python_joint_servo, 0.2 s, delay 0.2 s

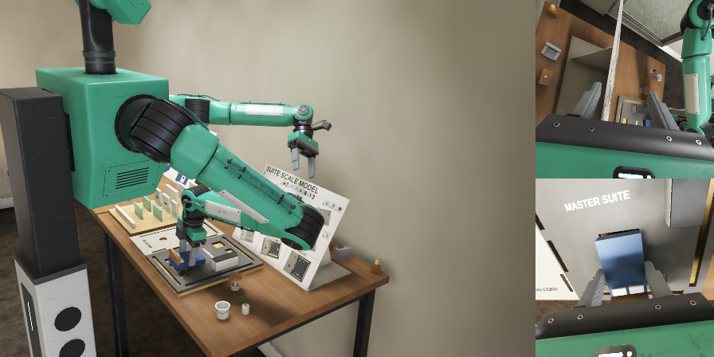R joints 49 29 -101 126 -135 78 107, 270 -28 53, -7 17 -98, -13 -98 -16, 57. L joints 79 -5 -78 42 118 -87 138, 635 -171 301, -47 -52 -71, -86 11 50, 68. Torso joints 766. Base. Camera -410 -1091 757, 65 68 -33, 73 -68 3
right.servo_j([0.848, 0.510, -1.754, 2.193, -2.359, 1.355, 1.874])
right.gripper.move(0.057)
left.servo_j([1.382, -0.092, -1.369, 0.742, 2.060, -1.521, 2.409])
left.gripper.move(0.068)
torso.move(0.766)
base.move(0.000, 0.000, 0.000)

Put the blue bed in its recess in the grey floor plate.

right.servo_j([0.852, 0.475, -1.768, 2.174, -2.372, 1.424, 1.906])
right.gripper.move(0.048)
left.servo_j([1.383, -0.094, -1.369, 0.738, 2.060, -1.522, 2.407])
